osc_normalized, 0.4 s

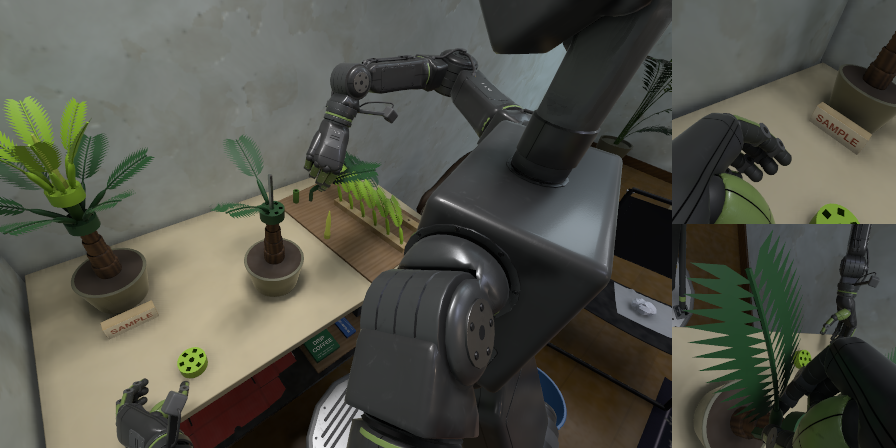R 391 -78 326, 32 -2 -95, -52 83 -19, 1, tips 16 34 124, 17 56 125, 7 45 62, -10 43 56, -22 42 51. L 393 374 86, 52 -62 -58, -77 -64 0, 58, tips 15 -11 124, 21 -83 126, 4 -83 125, -13 -84 122, -28 -85 109. Base. Camera 28 416 745, 40 -64 -66, -80 -60 9

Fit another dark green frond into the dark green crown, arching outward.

[0.123, 0.357, 0.032, 0.006, 0.004, 0.538, 1.00, 0.000, 0.000, 0.000, 0.000, 0.000, 0.000, 0.000, 0.000, 0.000, 0.000, 0.000, 0.000, 0.000, 0.000, 0.000, 0.002, 0.002, -0.002, 0.000, 0.000, 0.000, -0.21, 0.000, 0.000, 0.000, 0.000, 0.000, 0.000, 0.000, 0.000, 0.000, 0.000, 0.000, 0.000, 0.000, 0.000, 0.000, 0.000, 0.000, 0.000]
